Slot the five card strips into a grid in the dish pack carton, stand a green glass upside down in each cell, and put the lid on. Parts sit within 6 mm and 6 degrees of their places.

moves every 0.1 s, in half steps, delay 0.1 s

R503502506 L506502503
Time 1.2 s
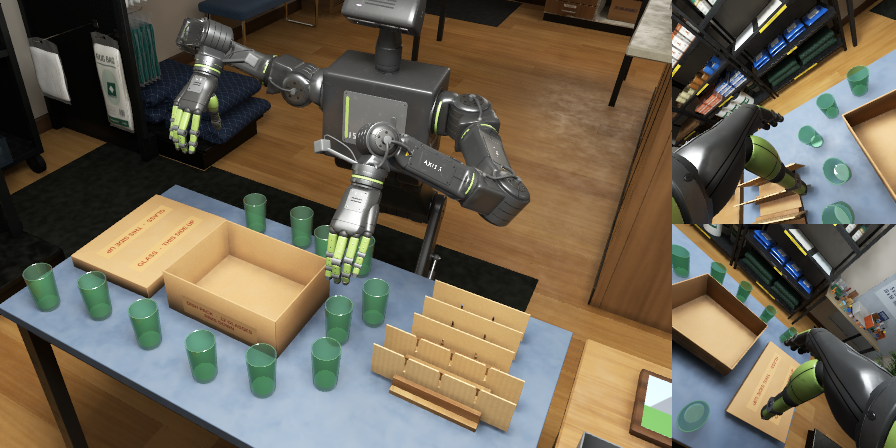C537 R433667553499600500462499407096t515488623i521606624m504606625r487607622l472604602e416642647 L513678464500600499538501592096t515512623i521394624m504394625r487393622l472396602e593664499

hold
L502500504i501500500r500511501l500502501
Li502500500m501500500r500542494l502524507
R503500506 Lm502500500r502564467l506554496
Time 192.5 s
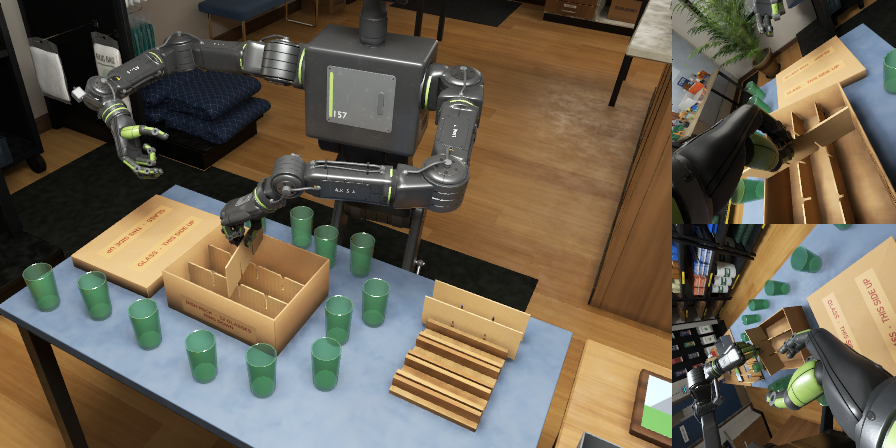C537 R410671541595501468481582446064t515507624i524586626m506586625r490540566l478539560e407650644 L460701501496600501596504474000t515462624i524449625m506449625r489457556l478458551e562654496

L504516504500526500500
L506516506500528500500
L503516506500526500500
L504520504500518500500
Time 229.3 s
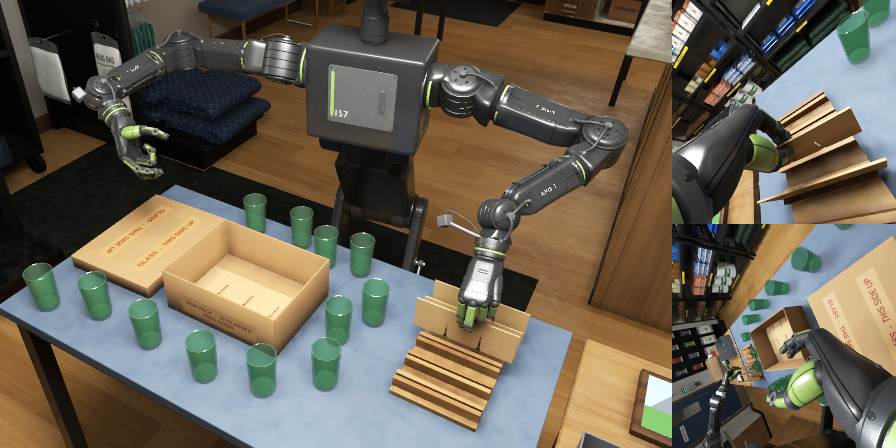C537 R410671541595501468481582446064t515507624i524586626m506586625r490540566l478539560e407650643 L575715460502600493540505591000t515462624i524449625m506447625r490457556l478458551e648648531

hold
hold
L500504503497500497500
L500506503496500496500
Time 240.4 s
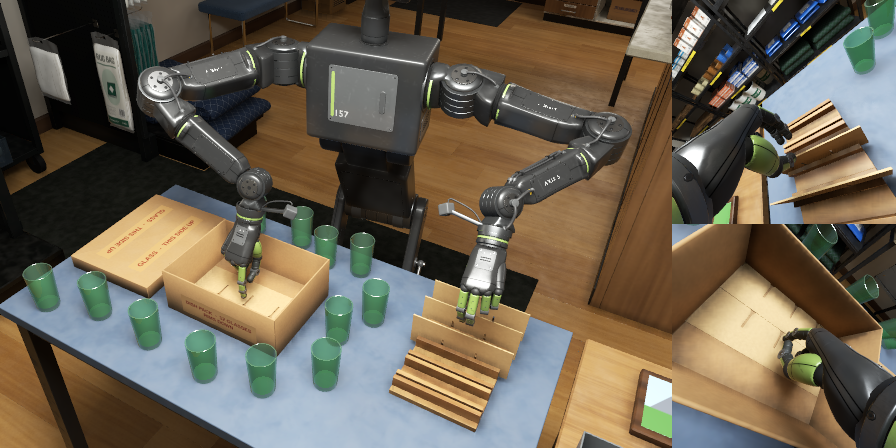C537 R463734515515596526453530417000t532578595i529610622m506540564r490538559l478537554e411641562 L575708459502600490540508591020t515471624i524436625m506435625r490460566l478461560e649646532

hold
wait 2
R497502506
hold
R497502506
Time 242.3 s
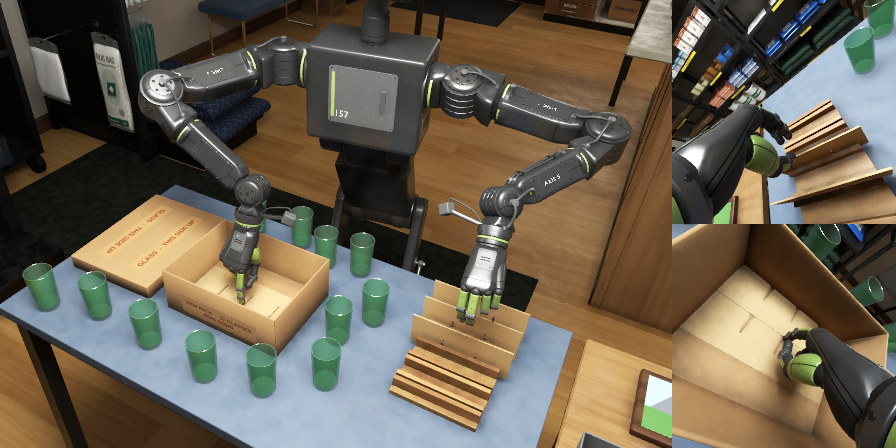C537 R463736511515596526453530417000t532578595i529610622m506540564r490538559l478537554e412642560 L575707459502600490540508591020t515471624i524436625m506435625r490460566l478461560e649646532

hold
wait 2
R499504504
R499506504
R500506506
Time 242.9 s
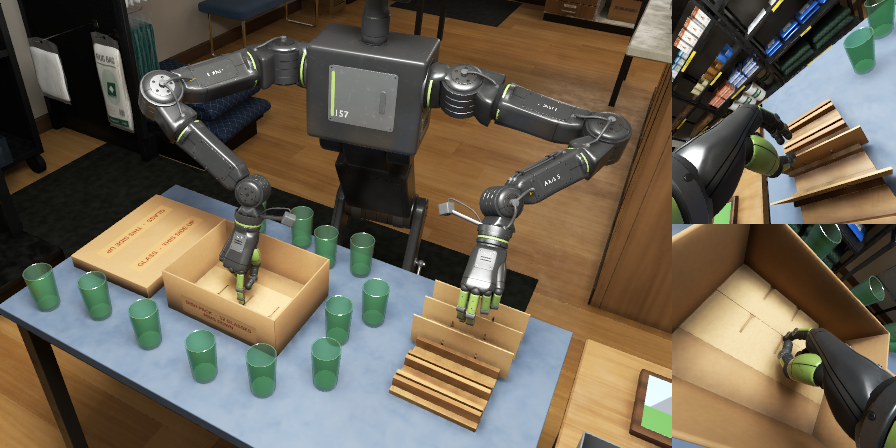C537 R463737511515596525453529417000t532578595i529610622m506540564r490538559l478537554e412643560 L575707459502600490540508591020t515471624i524436625m506435625r490460566l478461560e649646532

R500508506
hold
R500506506501500501500
hold
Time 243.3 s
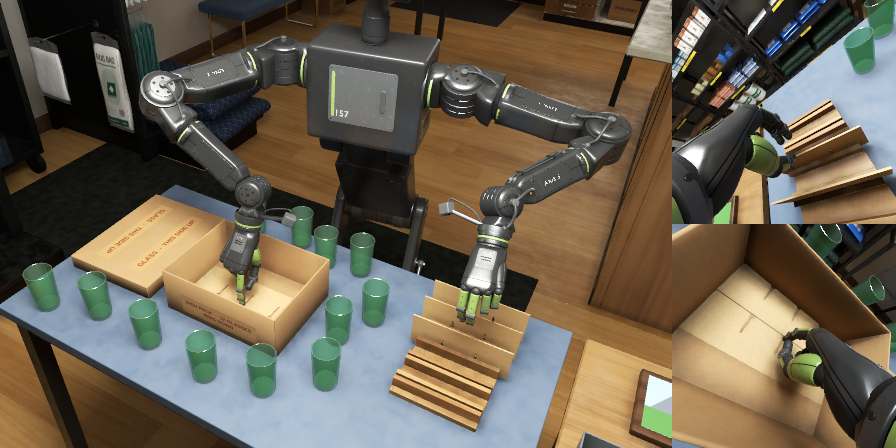C537 R463737511515596525453529417000t532578595i529610622m506540564r490538559l478537554e412643560 L575707459502600490540508591020t515471624i524436625m506435625r490460566l478461560e649646532

hold
hold
R502506510
R503506514
R506504517i501500500
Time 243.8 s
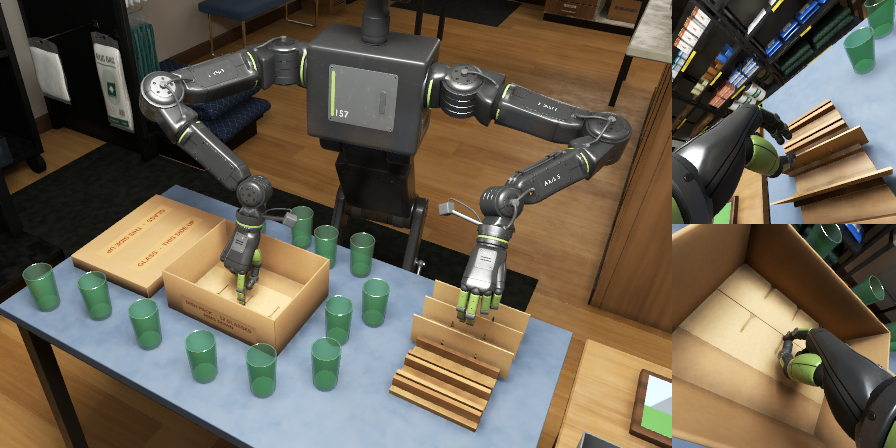C537 R463737512514596525452528417000t532578595i529612621m506540564r490538559l478537554e413643560 L575707459502600490540508591020t515471624i524436625m506435625r490460566l478461560e649646532

R506504520
R506506520i500498500
R506506517i500497501
R506504517i500495502
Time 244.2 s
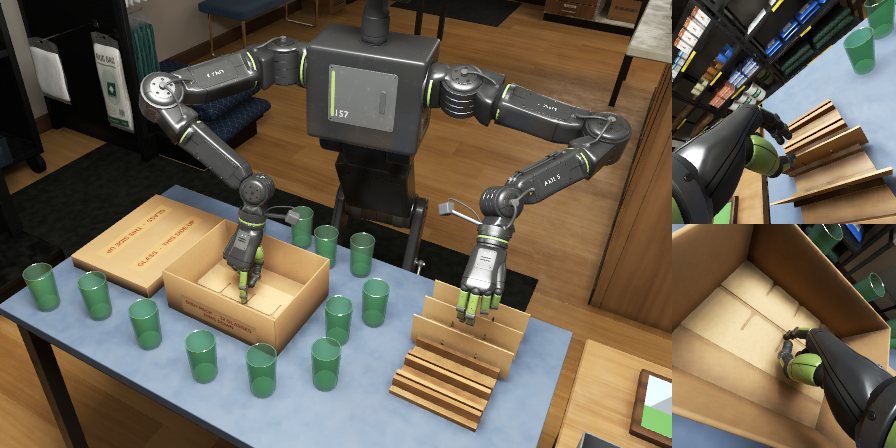C537 R464737514514596525452528417000t532578595i529613620m506540564r490538559l478537554e412644560 L575707459502600490540508591020t515471624i524436625m506435625r490460566l478461560e649646532

Ri500496502
Ri500496502
Ri500495502
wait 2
R500486506i499495501
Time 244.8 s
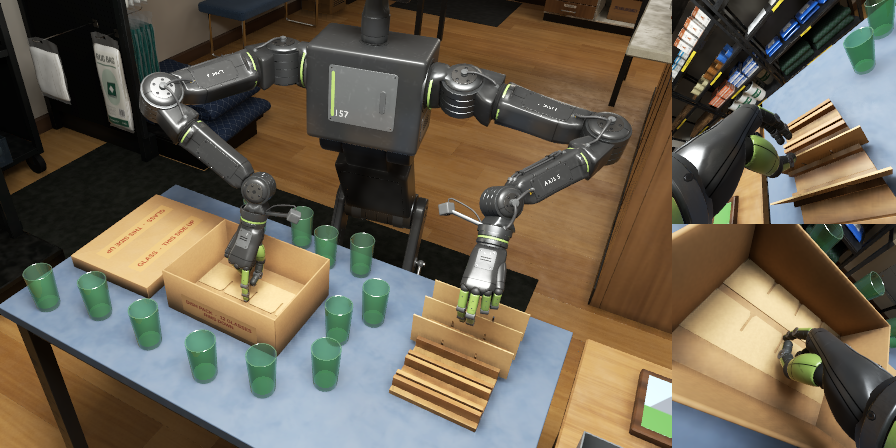C537 R465737515514596525452528417000t532578595i529611621m506540564r490538559l478537554e412644560 L575707459502600490540508591020t515471624i524436625m506435625r490460566l478461560e649646532

R502470507
R502448504i500499500
R500430506i500503499
R500420503
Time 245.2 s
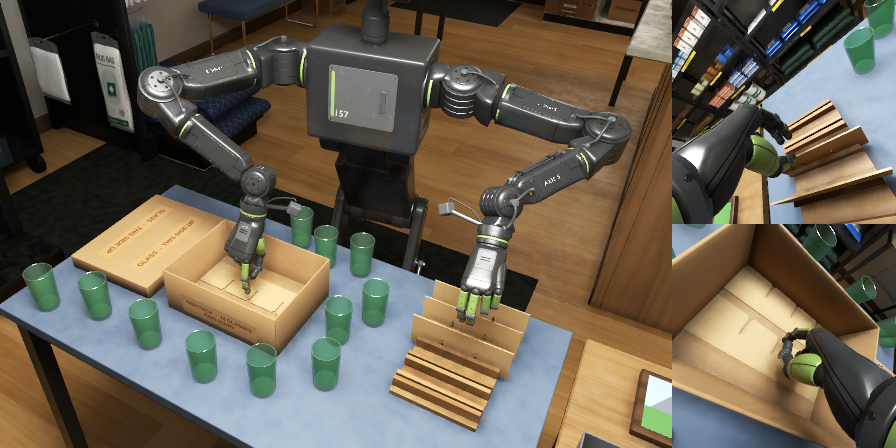C537 R465728515514596525453529417000t532578595i529607622m506540564r490538559l478537554e411637562 L575707459502600490540508591020t515471624i524436625m506435625r490460566l478461560e649646532

R500420503
R500422503i500501500
R502426504e503456506
R502440504
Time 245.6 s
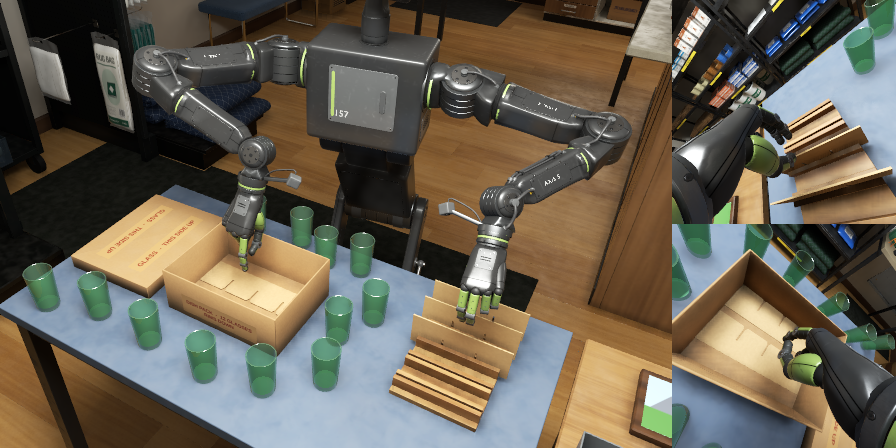C537 R465710515514596525452529417000t532578595i529610621m506540564r490538559l478537554e409627567 L575707459502600490540508591020t515471624i524436625m506435625r490460566l478461560e649646532

R500460503
R500480503
hold
hold
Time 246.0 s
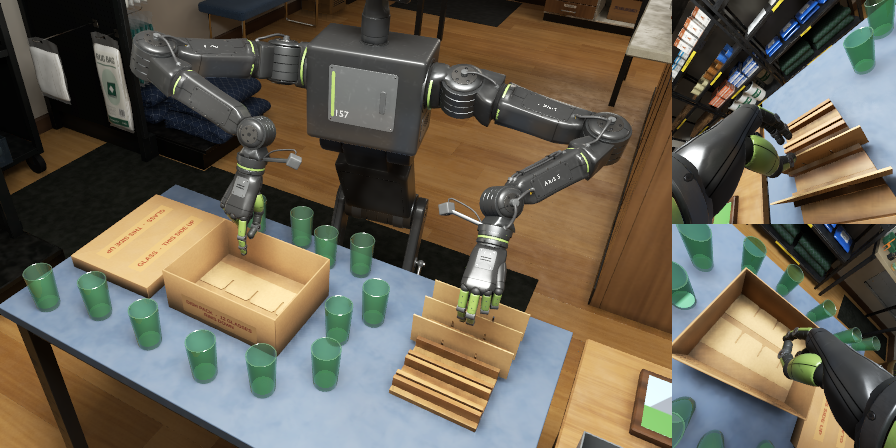C537 R465702515514596526453529417000t532578595i529610621m506540564r490538559l478537554e409623568 L575707459502600490540508591020t515471624i524436625m506435625r490460566l478461560e649646532

hold
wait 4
Rt500498502
Rt499484516i499499501m500498512
Rt494457529i497498502m499510540r500501502l501500501
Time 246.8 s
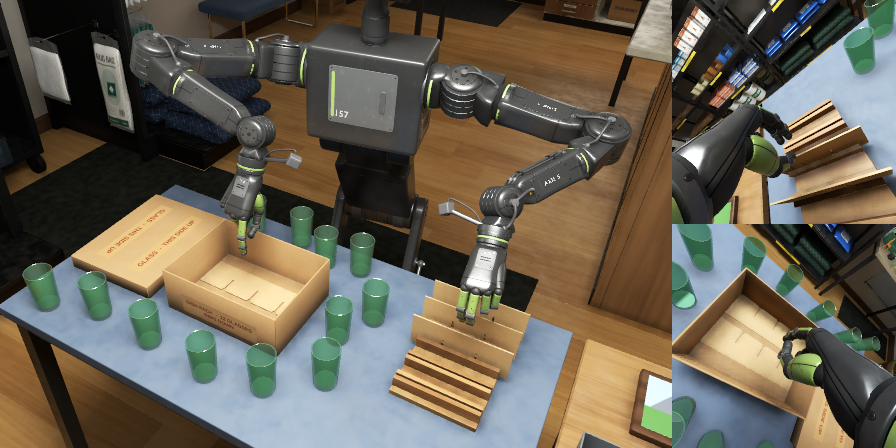C537 R465702515514596526453529417000t532575599i528610621m506540567r490538559l478537554e409623568 L575707459502600490540508591020t515471624i524436625m506435625r490460566l478461560e649646532

Rt489431528i496496503m500541557r500501504l501501503
Rt486428514i496497502m500564546r500501505l501501504
Rt488448501m501556521
Rt492473495m502529502
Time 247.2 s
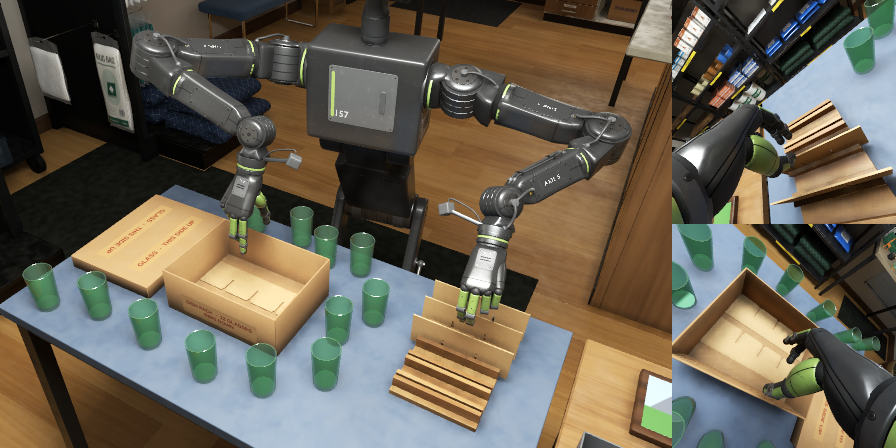C537 R465702515514596526453529417088t519498626i524606624m505595626r491539564l479538558e409623568 L575707459502600490540508591020t515471624i524436625m506435625r490460566l478461560e649646532

Rt496490497m501511499r500501501l500501501
hold
Rr500501501l500501501
hold
R500504506500506500500t500507501i500495501m500495500r499501501
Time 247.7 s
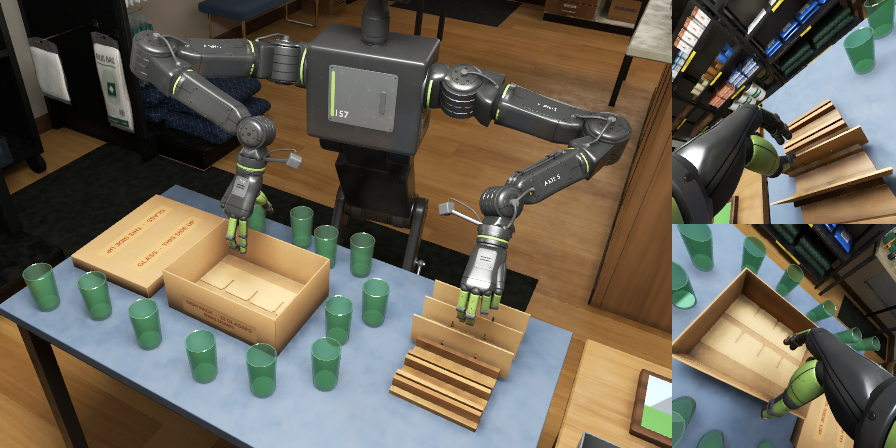C537 R465702515514596526453529417096t515488623i524606624m506606625r491540565l479539559e409623568 L575707459502600490540508591020t515471624i524436625m506435625r490460566l478461560e649646532

R499504504501520501500
R499504501503536506500i500493501m500495500r500500501
R499506501504552507500t500504501i500498500m500499500
R499506501506564508500t500501500i500498500m500497500
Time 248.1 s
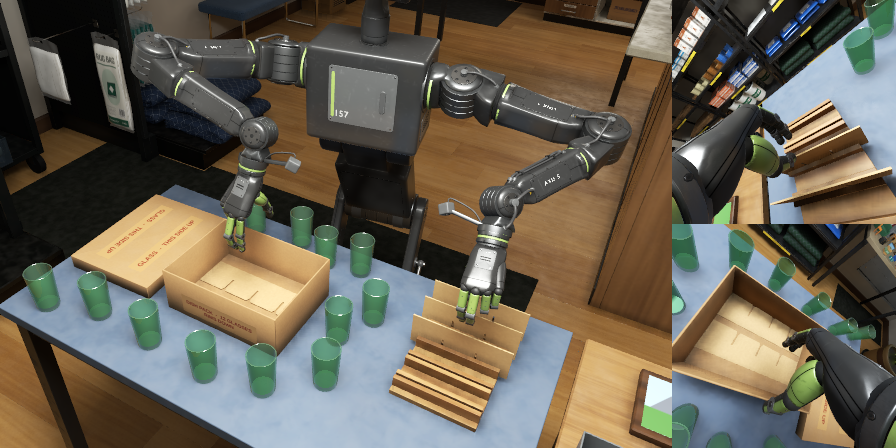C537 R465703515517596524436529429090t515495624i523599625m506601625r490540566l478539559e412623563 L575707459502600490540508591020t515471624i524436625m506435625r490460566l478461560e649646532

R499506501505568510500e538502448
R497506503505568510500t500499500
R496506502505566510500
R497506503506566508500
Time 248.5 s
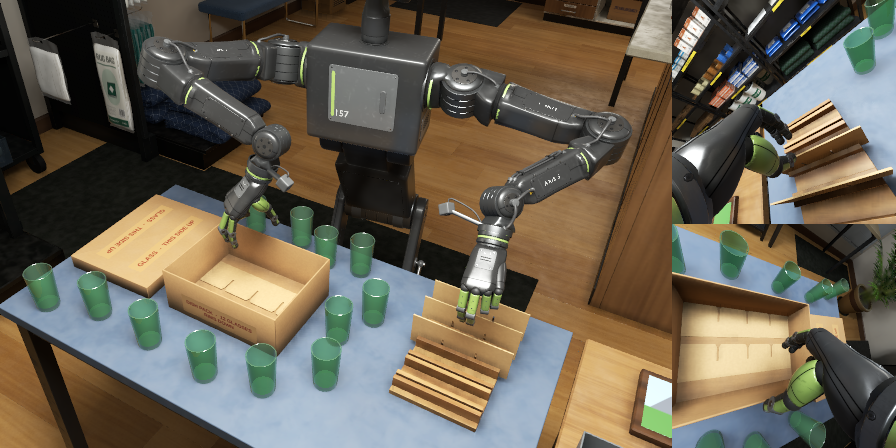C537 R464704515521596518408525471088t515495624i523598625m506598625r490540566l478539559e419623555 L575707459502600490540508591020t515471624i524436625m506435625r490460566l478461560e649646532

R497506503506568508500
R497506503507568510500
R499506501506566511500
R499506501505566510500e526518472
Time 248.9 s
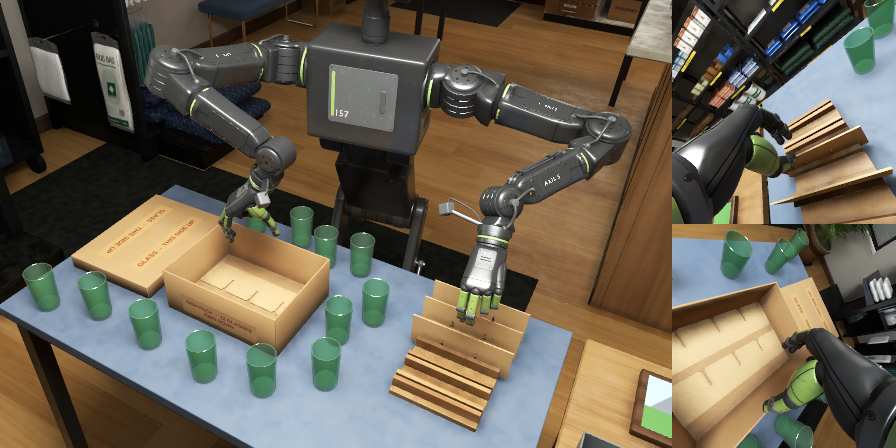C537 R464705514522597512403520515088t515495624i523598625m506598625r490540566l478539559e422625550 L575707459502600490540508591020t515471624i524436625m506435625r490460566l478461560e649646532

R497506503503566508500
R496504502505566510500
R499506501506568508500
R499506501506568508500
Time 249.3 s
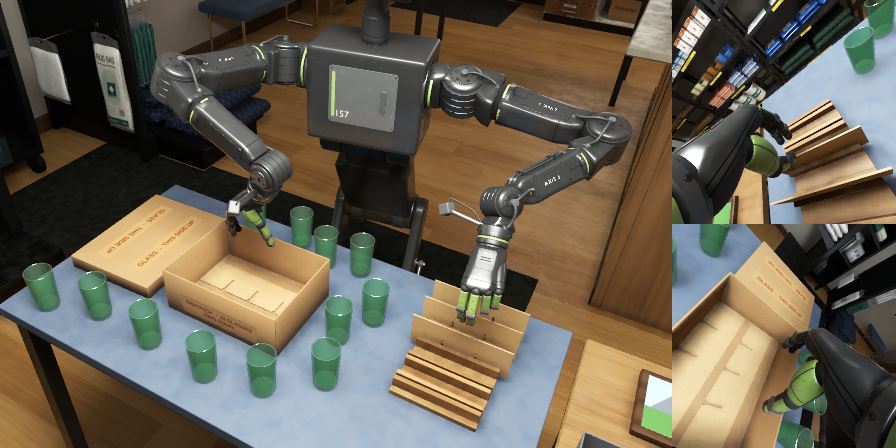C537 R463706513518598505422511561088t515495624i523598625m506598625r490540566l478539559e425628547 L575707459502600490540508591020t515471624i524436625m506435625r490460566l478461560e649646532

R497506503505566510500
R497506503505566510500e515520484
R499506501505566510500
R499506501503566508500
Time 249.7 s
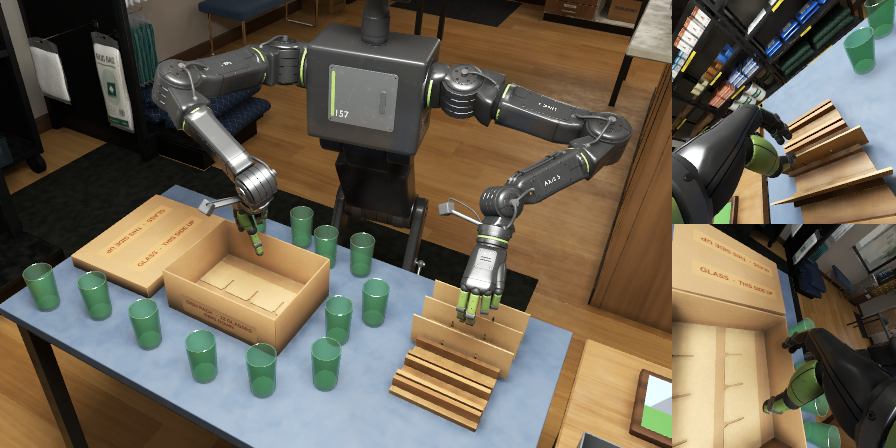C537 R463707513512599501468503595088t515495624i523598625m506598625r490540566l478539559e426631547 L575707459502600490540508591020t515471624i524436625m506435625r490460566l478461560e649645532

R496506502503568508500
R496506502506566508500
R499506501506566508500
R499506501503560508500
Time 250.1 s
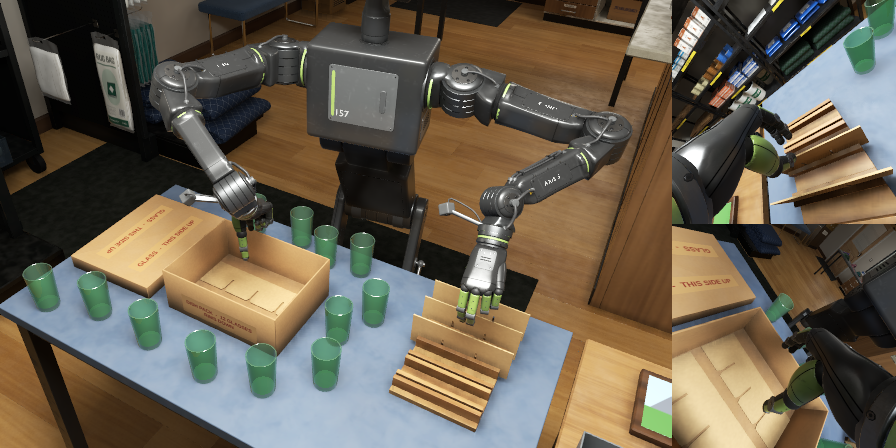C537 R462708512506600500513499599088t515495624i523598625m506598625r490540566l478539559e423633548 L575707459502600490540508591020t515471624i524436625m506435625r490460566l478461560e649645532

R497504503502546507500
R497502503502530504500
hold
R500502503500502500500
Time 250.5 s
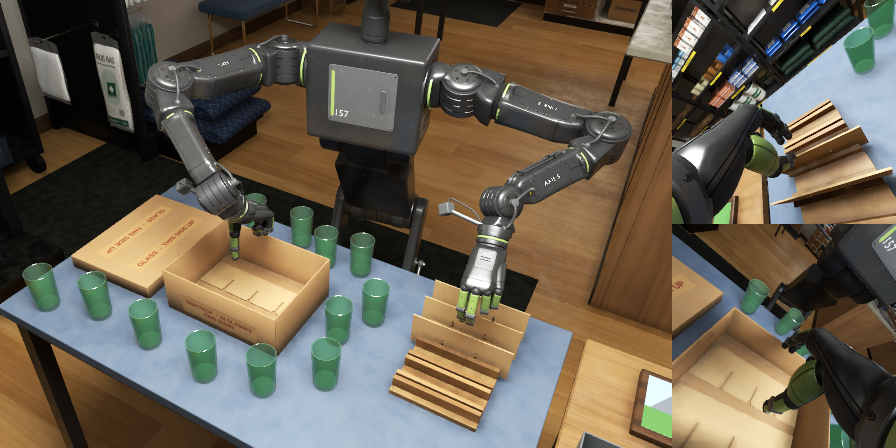C537 R462708511501600501548498588088t515495624i523598625m506598625r490540566l478539559e420634552 L575707459502600490540508591020t515471624i524436625m506435625r490460566l478461560e649645532

hold
hold
R500510503
R500522503500500500500e528522471
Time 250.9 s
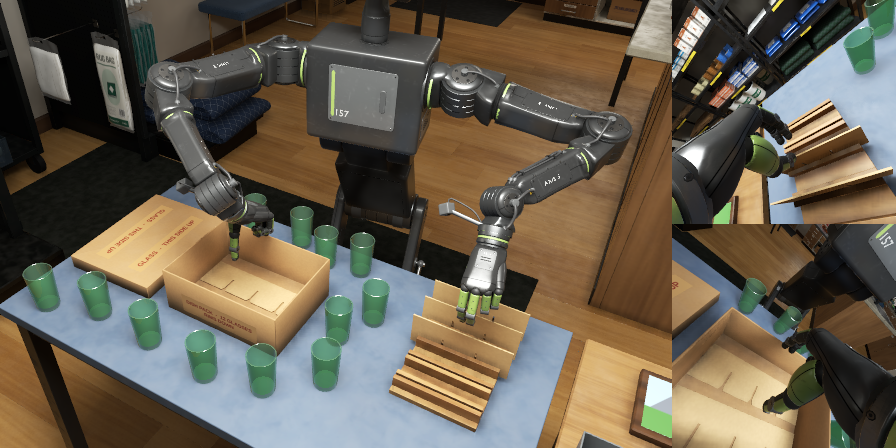C537 R462709511501600502548498588088t515495624i523598625m506598625r490540566l478539559e420634551 L575707459502600490540508591020t515471624i524436625m506435625r490460566l478461560e649645532

R502536504e529530470
R502546504e529538470
R499552504500500500500
R497554506
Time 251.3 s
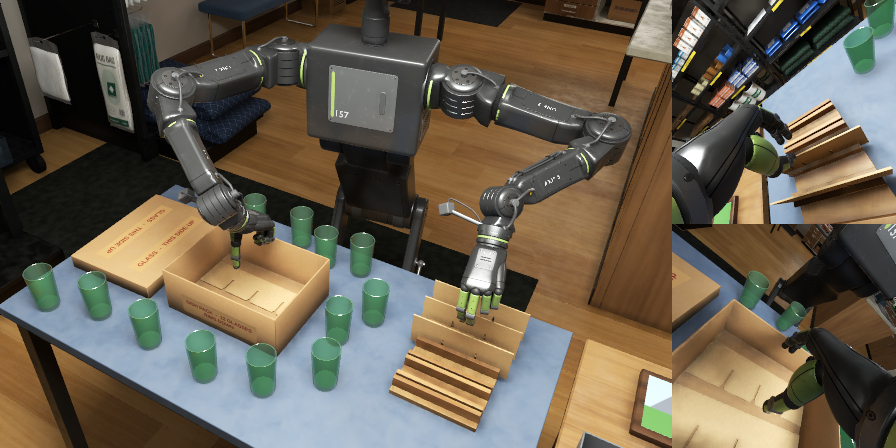C537 R463717511501600502548497588088t515495624i523598625m506598625r490540566l478539559e422638549 L575707459502600490540508591020t515471624i524436625m506435625r490460566l478461560e649646532

R497554506
R499552504
R500552506
R500552506
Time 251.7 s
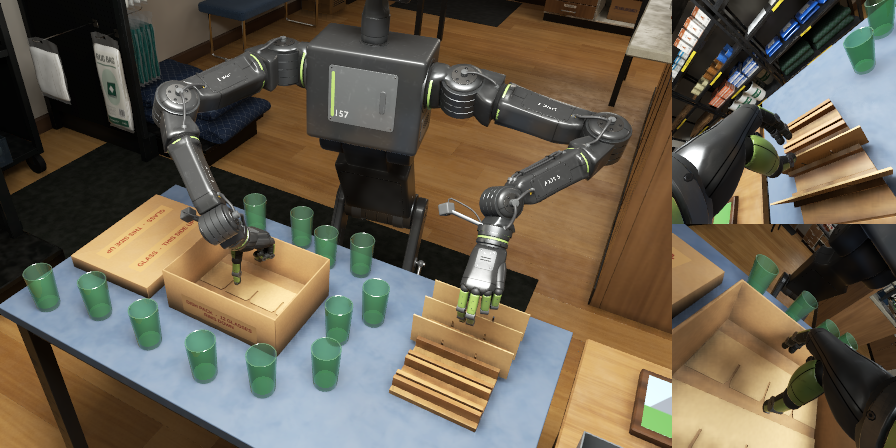C537 R463729511502600502548497588088t515495624i523598625m506598625r490540566l478539559e424646547 L575707459502600490540508591020t515471624i524436625m506435625r490460566l478461560e649646532

R497548506
R497544506
R497532506
R499518507
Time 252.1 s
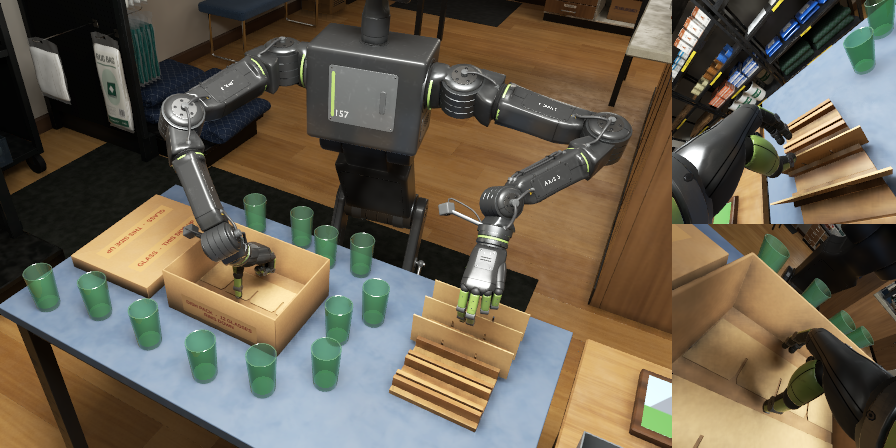C537 R463738511502600502548497587088t515495624i523598625m506598625r490540566l478539559e426650546 L575707459502600490540508591020t515471624i524436625m506435625r490460566l478461560e649646532

R500510506
hold
R499502504
hold
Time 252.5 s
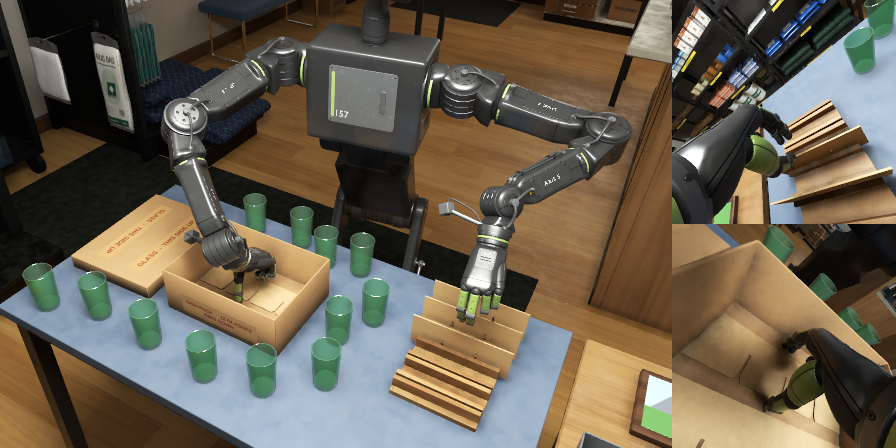C537 R463741511502600502548497587088t515495624i523598625m506598625r490540566l478539559e427652546 L575707459502600490540508591020t515471624i524436625m506435625r490460566l478461560e649646532

hold
hold
hold
R497500506
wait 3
R499502504
R499504504
R499506504
R499506504501498501500
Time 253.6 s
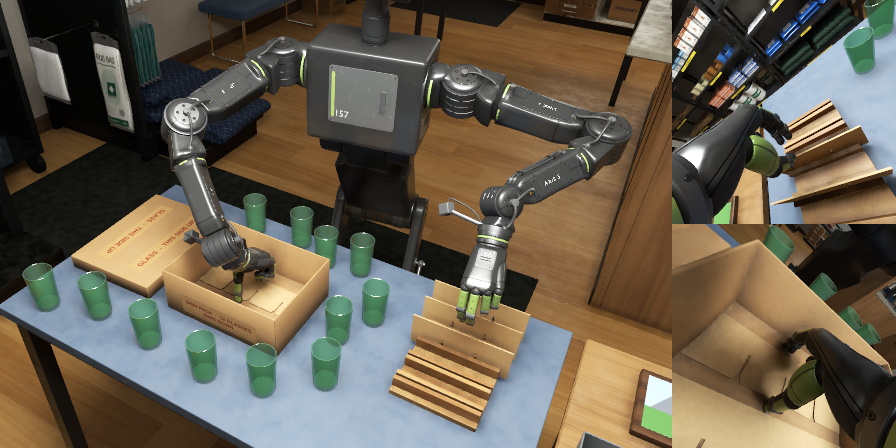C537 R463741511502600502548497587089t515495624i523598625m506598625r490540566l478539559e427652546 L575707459502600490540508591020t515471624i524436625m506435625r490460566l478461560e649646532

hold
R497506506
R497506506500500500500
Rt500501500
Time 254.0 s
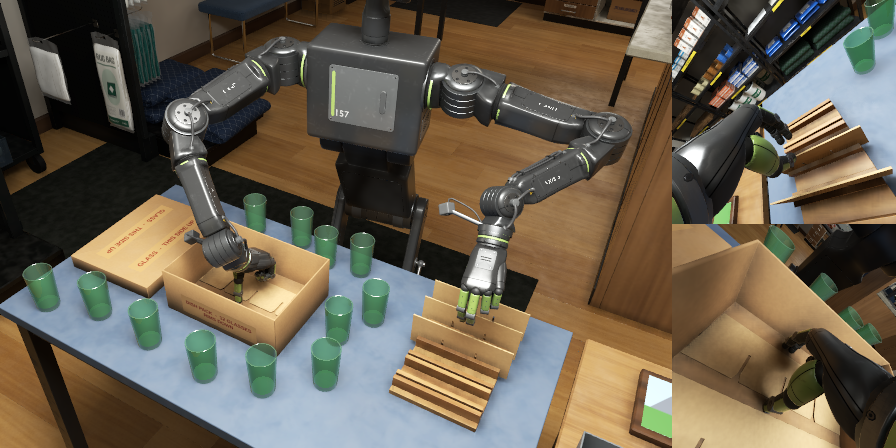C537 R463741511501600502548498588089t515495624i523598625m506598625r490540566l478539559e427652546 L575707459502600490540508591020t515471624i524436625m506435625r490460566l478461560e649646532

hold
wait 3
Rt500513500i500488500m500487500
hold
Rt500513500i500489500m500487500
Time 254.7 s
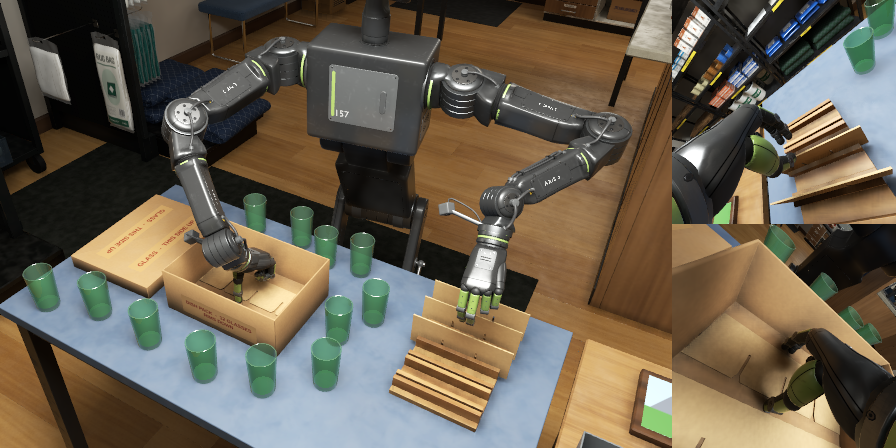C537 R462741510501600502548498588075t515499624i523589625m506590625r490540566l478539559e427652546 L575707459502600490540508591020t515471624i524436625m506435625r490460566l478461560e649646532

R500508508i500499500m500488500
Rt500505501i500499500m500499500
R499506507t500509501i500497500m500498500r500500498l501500498
Rt500510501i500495500m500498500r500500497
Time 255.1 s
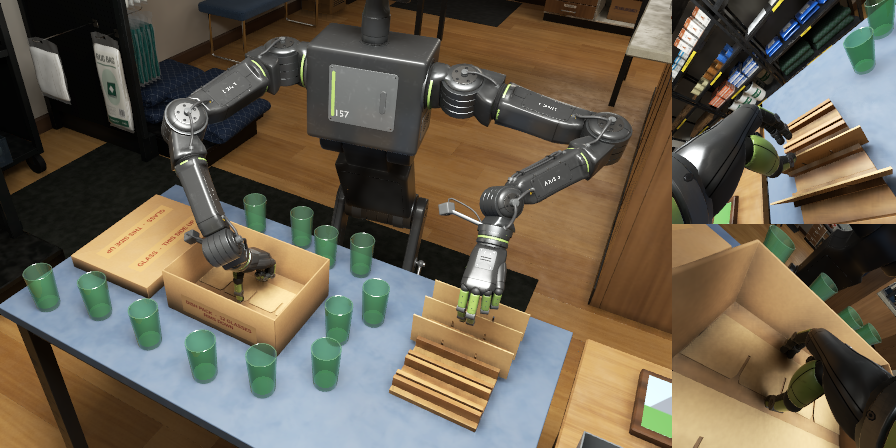C537 R463741511501600502548498588071t515501624i524588625m506586625r490540566l479539559e427652546 L575707459502600490540508591020t515471624i524436625m506435625r490460566l478461560e649646532

Ri500496500l501500497
Rr500500497
Rr500500497l500500498
R500506508
Rr500501497l500500498
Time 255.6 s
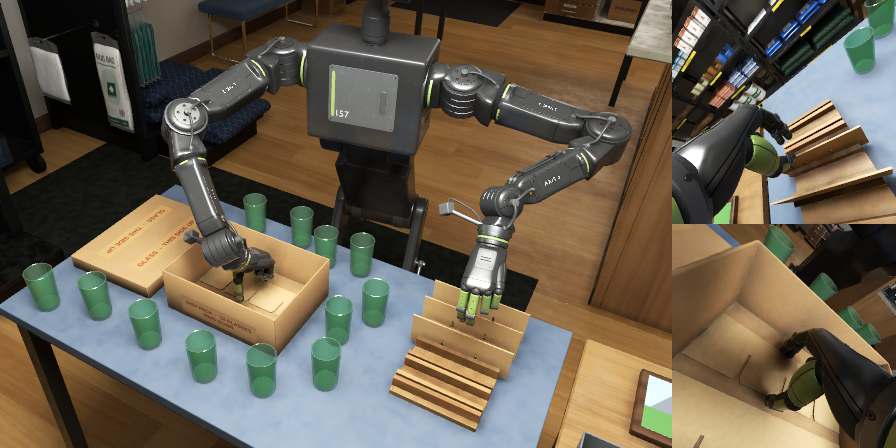C537 R463740510501600502548498588069t515502624i524586625m506586625r490540561l479539556e427652546 L575707459502600490540508591020t515471624i524436625m506435625r490460566l478461560e649646532

hold
hold
Rr499501499l500501499
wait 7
R499500507
hold
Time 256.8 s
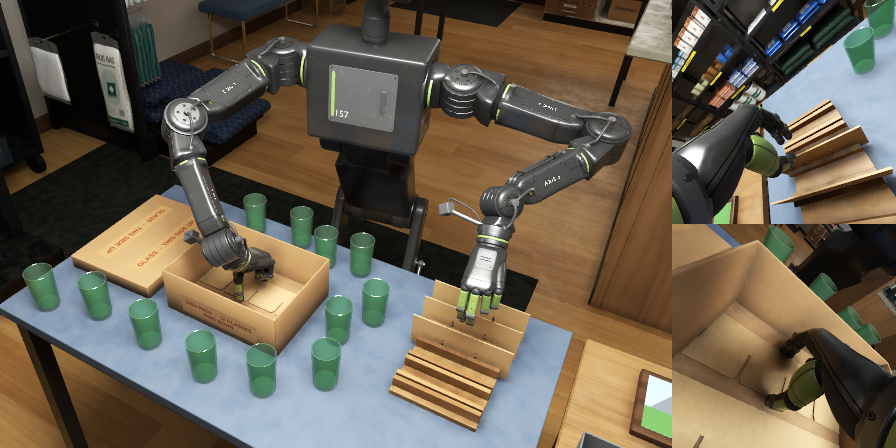C537 R463740511501600502548498588067t515504625i524585625m506587625r490541559l478540553e427652546 L575707459502600490540508591020t515471624i524436625m506435625r490460566l478461560e649646532

R499500507
R499496507r500501499
R499494504
R499492504
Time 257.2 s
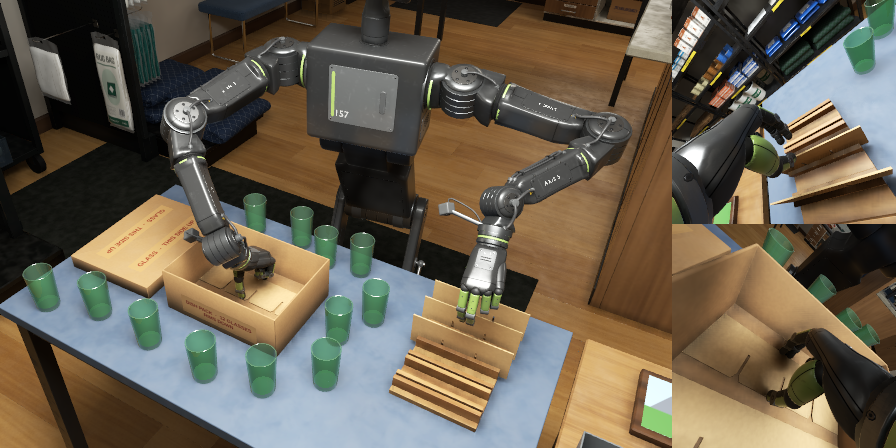C537 R463739511501600502548497588062t515508625i524584625m506586625r490542558l478541553e427652546 L575707459502600490540508591020t515471624i524436625m506435625r490460566l478461560e649646532

R500492506l500500499
R500492506
R499492504
hold
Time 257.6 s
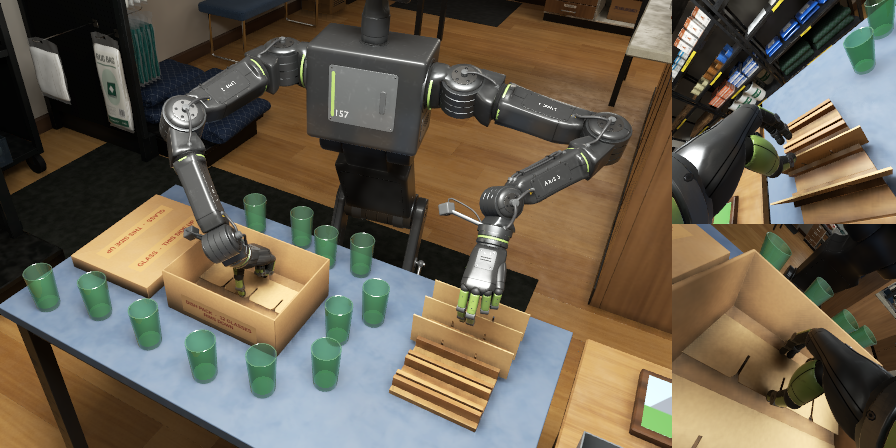C537 R463738511501600502548497588062t515508625i524584625m506586625r490542558l478541553e426650546 L575707459502600490540508591020t515471624i524436625m506435625r490460566l478461560e649646532

R499498504
hold
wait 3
R499500507
R499498507
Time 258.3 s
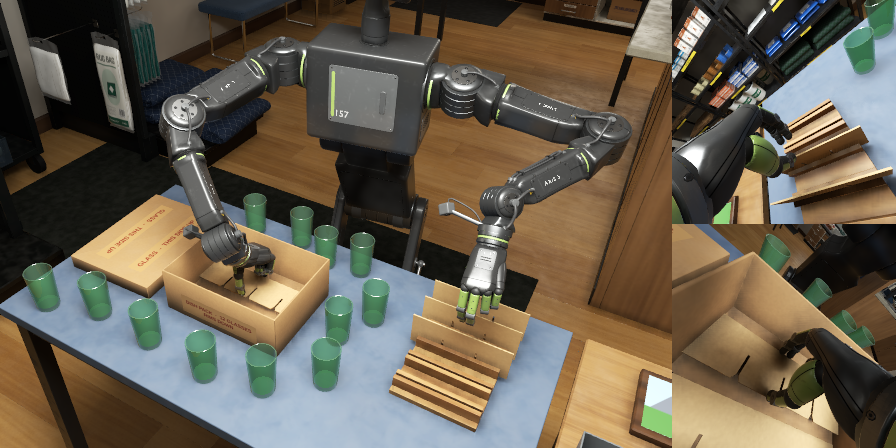C537 R463737511501600502548497588062t515508625i524584625m506586625r490542558l478540553e426650546 L575707459502600490540508591020t515471624i524436625m506435625r490460566l478461560e649646532

R499498504
R499498504500498500500
R499496504
R499492504
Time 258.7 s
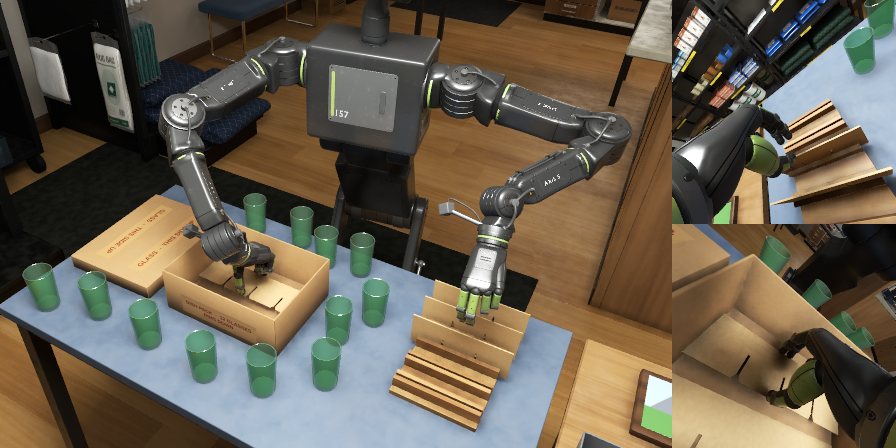C537 R463736511501600503547497588062t515508625i524584625m506586625r490542558l478540553e426650546 L575707459502600490540508591020t515471624i524436625m506435625r490460566l478461560e649646532

R499488504
R500482506
R500476506
R499474504
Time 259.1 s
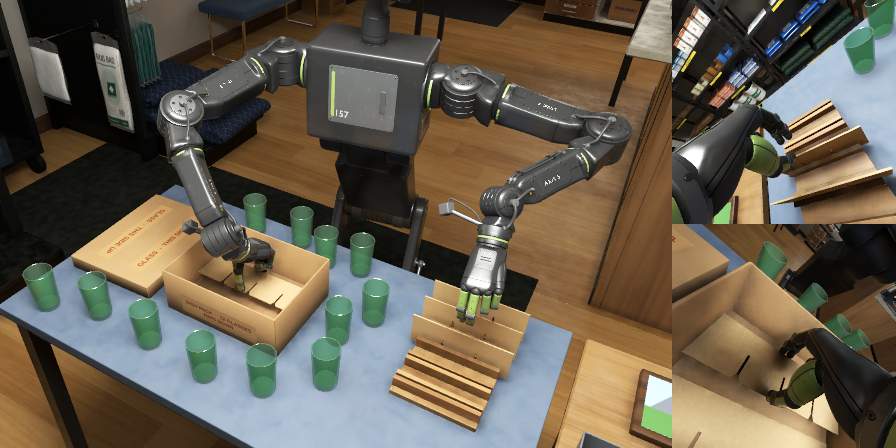C537 R463733511501600502547497588062t515508625i524584625m506586625r490542558l478540553e425648547 L575707459502600490540508591020t515471624i524436625m506435625r490460566l478461560e649646532

R499474504
R499476504
R499474504
R499474504
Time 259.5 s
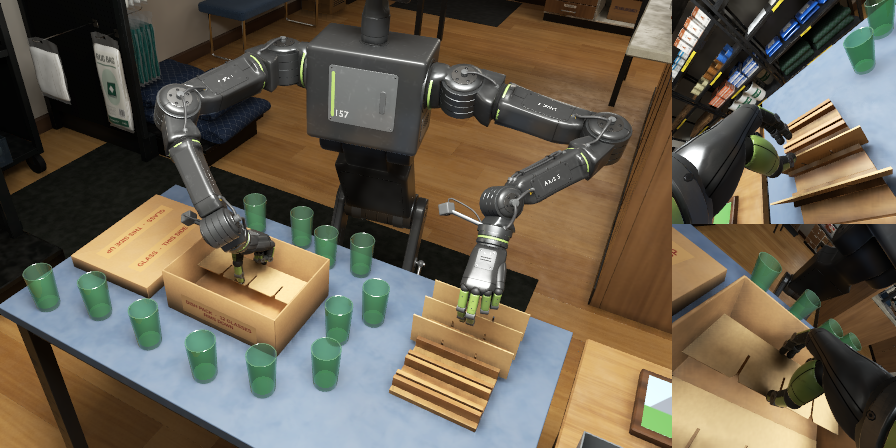C537 R463726511501600502547497588062t515508625i524584625m506586625r490542558l478540553e423644548 L575707459502600490540508591020t515471624i524436625m506435625r490460566l478461560e649646532

R500474506
R500474506
R499476504
R499476504
